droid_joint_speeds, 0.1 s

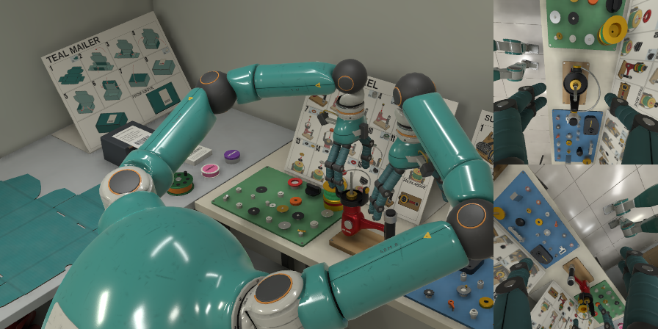R joints 134 67 -68 98 113 -107 -88, 482 -156 254, 0 0 -100, -90 43 0, 126, tips 0 -75 146, 12 74 147, -12 74 147. L joints 131 51 -76 80 -75 98 67, 563 83 181, 0 -1 -100, 99 13 0, 88, tips 0 53 145, 12 -52 147, -12 -52 147. Torso joints 350. Base. Camera -537 -1011 1153, 51 69 -52, 77 -63 -8

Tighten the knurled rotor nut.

[0.03, -0.01, 0.00, -0.03, 0.00, -0.02, -0.01, 0.00, 0.000, 0.000, 0.000, 0.000, 0.000, 0.000, 0.000, 0.000, 0.000, -0.14, 0.01, -0.04, 0.10, -0.10, -0.15, 0.04, 0.31, 0.000, 0.000, 0.000, 0.000, 0.000, 0.000, 0.000, 0.000, 0.000, -0.010, 0.000, 0.000, 0.00]
